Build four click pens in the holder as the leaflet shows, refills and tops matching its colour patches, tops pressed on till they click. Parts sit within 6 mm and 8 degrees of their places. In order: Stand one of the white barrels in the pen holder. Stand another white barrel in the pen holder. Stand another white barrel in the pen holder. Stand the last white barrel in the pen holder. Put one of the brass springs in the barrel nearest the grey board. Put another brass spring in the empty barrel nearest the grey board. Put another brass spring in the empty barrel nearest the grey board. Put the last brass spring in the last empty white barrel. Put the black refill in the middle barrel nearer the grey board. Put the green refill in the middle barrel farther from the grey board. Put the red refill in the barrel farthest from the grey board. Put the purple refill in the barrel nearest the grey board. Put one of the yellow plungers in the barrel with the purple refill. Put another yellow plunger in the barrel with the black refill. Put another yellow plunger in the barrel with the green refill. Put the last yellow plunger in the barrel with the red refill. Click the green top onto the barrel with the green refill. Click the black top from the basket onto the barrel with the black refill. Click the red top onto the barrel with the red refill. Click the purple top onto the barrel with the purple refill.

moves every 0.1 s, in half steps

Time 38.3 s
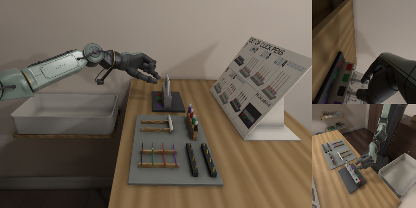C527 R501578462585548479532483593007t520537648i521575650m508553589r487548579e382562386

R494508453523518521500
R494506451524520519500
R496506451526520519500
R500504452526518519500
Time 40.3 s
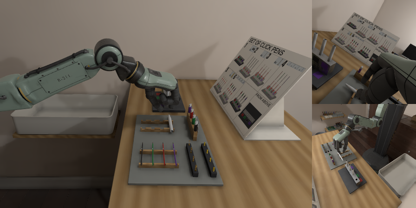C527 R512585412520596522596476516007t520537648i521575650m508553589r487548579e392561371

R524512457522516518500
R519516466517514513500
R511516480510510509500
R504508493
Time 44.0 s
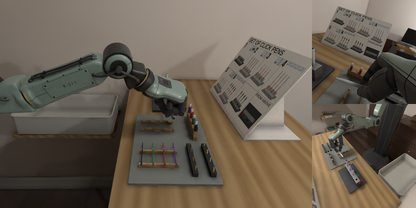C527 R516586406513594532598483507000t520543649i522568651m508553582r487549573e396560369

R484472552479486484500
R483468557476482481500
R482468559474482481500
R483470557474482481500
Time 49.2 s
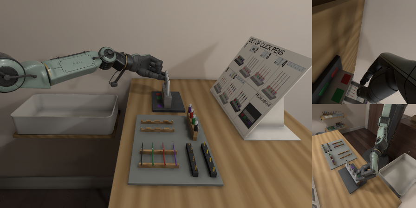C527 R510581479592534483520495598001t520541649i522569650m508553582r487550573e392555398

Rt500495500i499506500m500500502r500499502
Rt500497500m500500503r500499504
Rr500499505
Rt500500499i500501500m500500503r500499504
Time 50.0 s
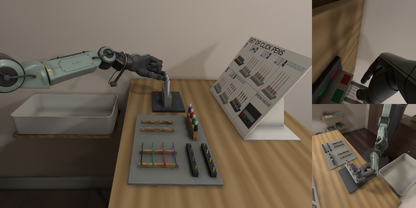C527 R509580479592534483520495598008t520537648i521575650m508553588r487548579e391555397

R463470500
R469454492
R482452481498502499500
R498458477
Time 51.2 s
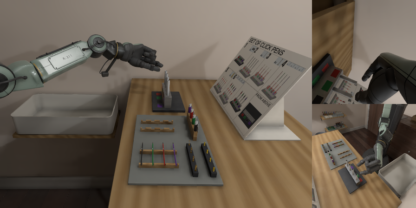C527 R503569475592534482520496598029t519524651i519592653m508553589r487548580e387558394

Rt501463496i501533495
Ri501518496
Ri500508498
Rt500497499
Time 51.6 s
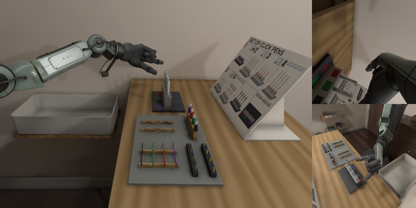C527 R503569476592534482520496598081t520489648i520625648m508553589r487548580e387558394

hold
R504498493t500508501i500498501
R507496481502500501500t500512501i500495501
R509494467501500502500t500513501i500492501
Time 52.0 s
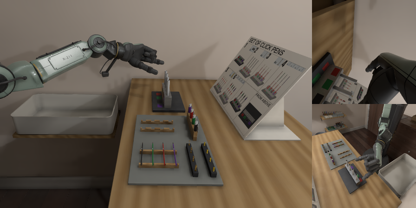C527 R503569474592534482521495598073t520495648i520621650m508553589r487548580e387559393

R512494456501502504500t500511500i500490500
R516492446501502504500t500511500i500490500
R517494443501502504500t500510498i500490500
R517494443503502505500t500510492i500490499
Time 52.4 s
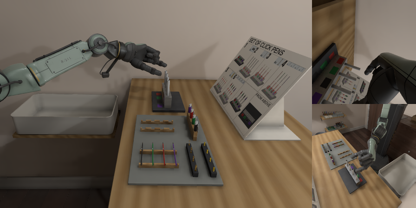C527 R506568464591537482521495598055t520508648i520609650m508553589r487548580e386560388

R515496442503502505500t501511484i500490493
R516498440501502504500t502509483i501490488
R518498441501502504500t502507488i502491484
R517500443501502504500t501508495i502491487
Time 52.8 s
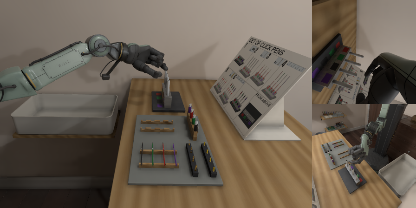C527 R510567450589541482523494597031t522522630i521593637m508553589r487548580e385562382

R517504443501502504500t500509498i501491493
R518504441501502504500t500509500i501491498
R517504443501502504500t500505500i501490500
R517506443503502505500i501490500
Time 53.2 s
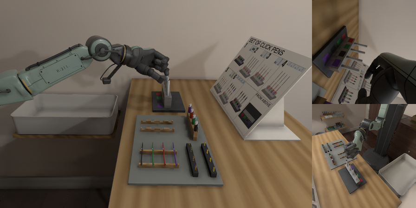C527 R513568437588544481524494597015t522532629i523581630m508553589r487548580e385563378

R517508443503502505500t500504500i501495500
R517510443501502504500t500507500i501495500
R517512443501502504500t500497500i500498500
R517514444501502504500t500498499i500496499m500499497r500500497
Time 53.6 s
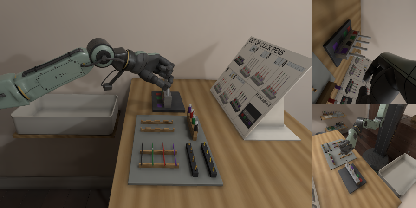C527 R517570424586548481525493597007t522537629i524574630m508553589r487548580e386563374

R517514444501502504500t500499500i500499500m500499500r500500501
R517514444503502505500t500503500m500500501r500500501
R517516443503502505500t500504500
R517516444501502504500t500500499
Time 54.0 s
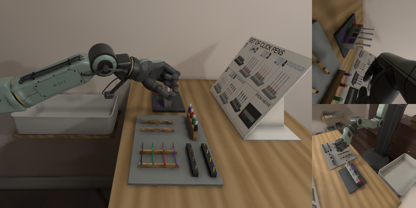C527 R521574412584551481526493596007t522537629i524573630m508552589r487548580e386563371

R517516444501502504500t500502499i500497499m500500499r500500498
R517516444500502506500t500500501i500500501m500500501r500499500
R515518444500502506500t500501501i500501500m500500501r500500501
R515518444503502505500t500501500i500499500m500500499r500501500
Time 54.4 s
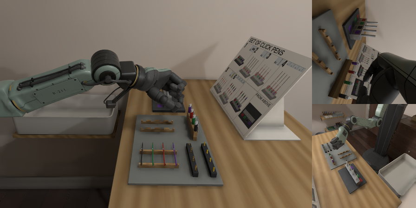C527 R524578399582554481527493596006t522538629i524572631m508552590r487548580e389563368

R517518444503502505500t500503500i500501500m499500500r500501500
R516516446501502504500i500501500
R516518448501502504500i500501500m500500501
R515518452501502504500
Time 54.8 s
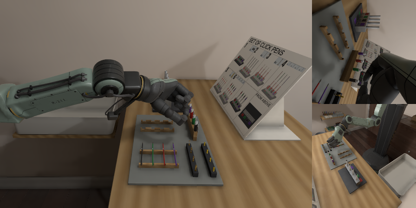C527 R527582388580557481529492595003t522540629i524573631m507552590r487549579e391562364

R513518458
R508520469501500502500
R506520479
R503514488
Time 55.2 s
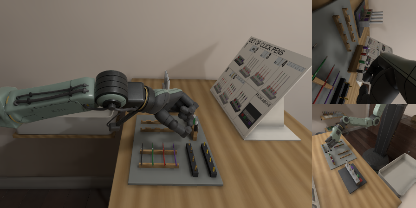C527 R530586380578559481529492595003t522540629i524573631m508552590r487549579e393561362

hold
hold
hold
R499518502499502502500
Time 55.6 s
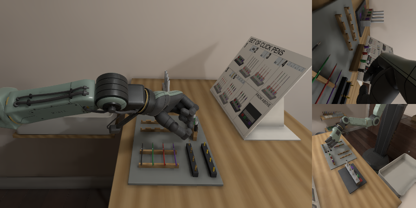C527 R530587380578559481529492595003t522540629i524573631m508552590r487549579e393561362

R499534502
R499536502499500502500
R498530499
R498526499
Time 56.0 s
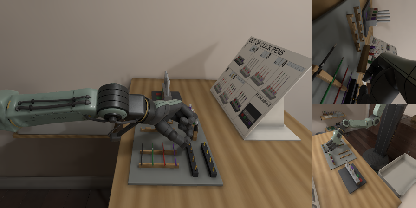C527 R529595380578560480530493595003t522540629i524573631m508552590r487549579e393561362

R498524499
R500512500
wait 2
Rt500501500i500498500
Rt500505500i500495500
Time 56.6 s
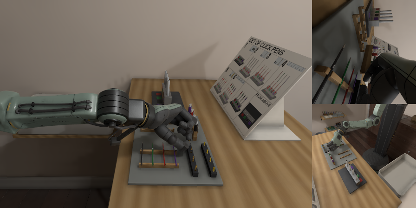C527 R529597380578560480530493595003t522541629i524572631m508552590r487549579e393561362

hold
Rt500504500i501495500
Rt500503500i501495500
Rt500503500i501495500
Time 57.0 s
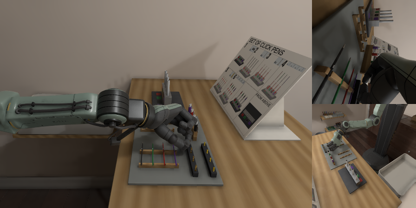C527 R529597380578560480530493595000t522546629i525566631m508552590r487549579e393561362

Rt500504500
Rt500500499i500499499
Rt500502498i500497498m500500499r500500499
R500492500t501504497i501495497m500499496r500500496
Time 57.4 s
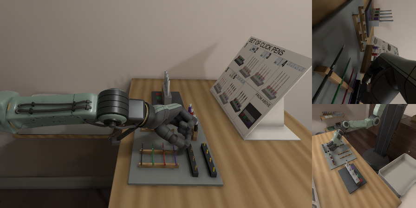C527 R529597380578560480530493595000t522547629i525564631m508552590r487549579e393561362

R500480500t501505497i501494497
R500470500m500500496r500500496
R500464500t501506497m500500496r500500497
R500460500m500500496r500500497
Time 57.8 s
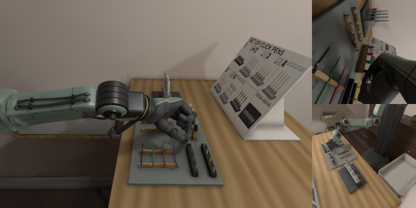C527 R529591380578560481530493595000t522547629i525564631m508552584r487549574e393561362

R500462500m500500496r500501497
R500476500
Rm500500496r500501497
hold
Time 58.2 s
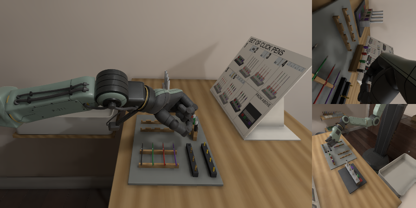C527 R529586380577560481530493595000t522547629i525564631m508552580r487550571e394561362

Rt500506497m500501497r500501497
R499498504500502500500
R494490531499508498500
R487482563496514493500m500501499r500501499
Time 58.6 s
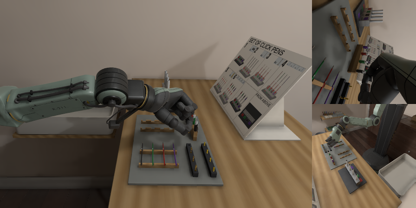C527 R529585382577560478532493594000t522547628i525564631m508553577r487551568e393561363

R483478578494516492500
R481476580494516492500
R483476578496516491500
R484478576496516491500
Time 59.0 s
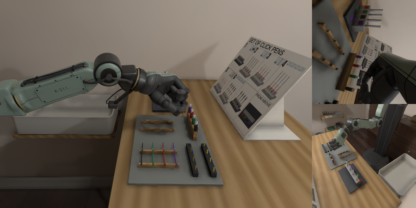C527 R525580399577554466543494590000t522547628i525564631m508554576r487552567e388563370

R484478574494516492500
R484476574494516492500
R486476577494516490500
R485476579494518490500
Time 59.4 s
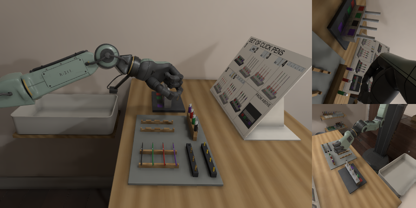C527 R522574415576547455554495584000t522547628i525564631m508554576r487552567e389562378

R484476583494518492500
R482474590494520490500
R481474594494520490500
R480474596494520490500
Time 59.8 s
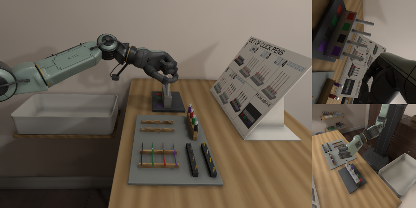C527 R518568434571540442565494575000t522547628i525564631m508554576r487552567e393557391

R483488580494518492500
R488508559496514493500
R493516533
hold
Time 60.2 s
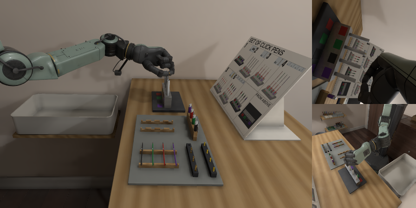C527 R515568448566534433573493568000t522547628i525564631m508554576r487552567e396551402

hold
R501500498500500500500
R500500500
R500500500498500499500
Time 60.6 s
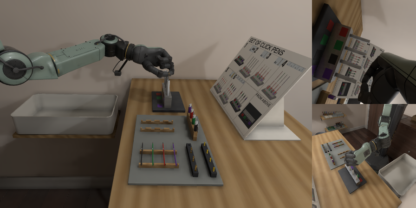C527 R515569448566534433573493568000t522547628i525564631m508554576r487552567e396551402

R500504500493500496500
R500510500488502493500
R500514500491502495500
R500512500496500499500
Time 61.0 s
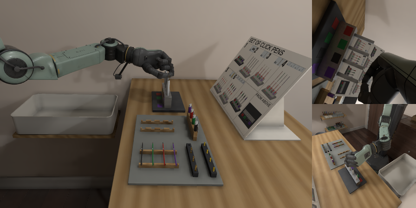C527 R515570448567528431573495568000t522547628i525564631m508554576r487552567e396551404

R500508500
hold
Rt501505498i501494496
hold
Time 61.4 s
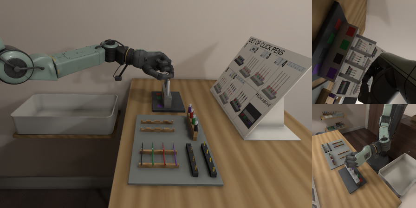C527 R515571448567527431573495568000t522547629i525564631m508554576r487552567e396551403

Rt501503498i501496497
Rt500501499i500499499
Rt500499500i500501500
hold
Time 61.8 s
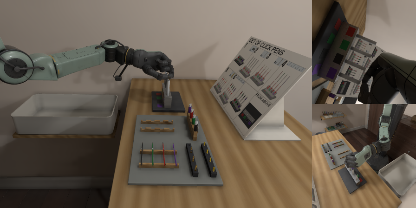C527 R515571448567527431573495568000t522547628i525564631m508554576r487552567e396551403

Rt500499500i500501500
Rt500495500i499506500m500499506r500498505
Rt500493500i499508500m500500507r500497508
Rt500495500m500499505r500498509
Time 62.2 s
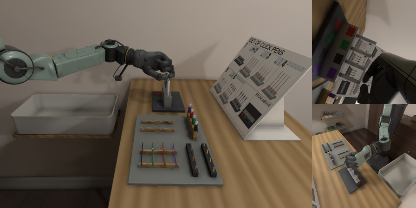C527 R515571448567527431573495568000t522542628i524570631m508553581r487550572e396551403

Rt500498500m500498505r500499506
Rm500498505r500500504
R501496498m500500506
R502480484502498501500m500500503r500500502
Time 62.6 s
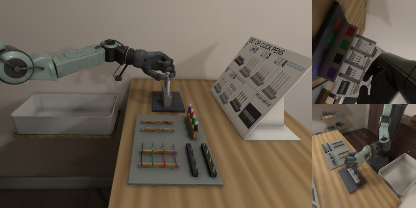C527 R515571448567527431573495568003t522540628i524573631m508551587r487549579e396551403

R505472464503496503500m500501502
R512488431506494508500
R520508404508490510500
R521518392510488511500
